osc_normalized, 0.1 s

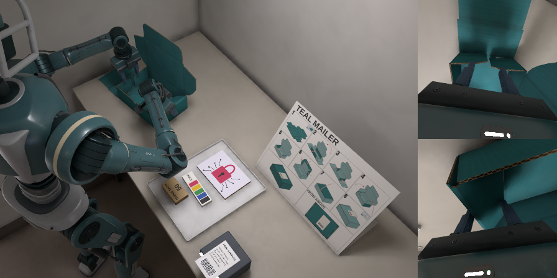R 516 -73 56, 42 1 -91, 21 97 10, 58. L 554 151 83, 4 -1 -100, 96 -29 4, 54. Base. Camera -225 -775 1234, 48 33 -81, 55 -83 -2

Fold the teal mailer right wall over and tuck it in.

[0.002, 0.000, -0.002, -0.004, -0.006, 0.000, -0.05, 0.000, 0.000, 0.004, -0.002, 0.003, 0.005, 0.02, 0.000, 0.000, 0.000]
